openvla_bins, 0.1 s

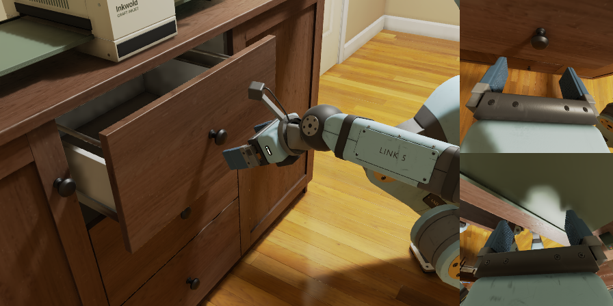R -65 -398 1058, 4 83 56, -16 -54 82, 94. L 35 -13 884, -68 16 71, 58 -47 66, 94. Camera 1186, -4 -83 -56

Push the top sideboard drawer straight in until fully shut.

128 128 128 128 128 128 255 128 128 128 128 128 128 255
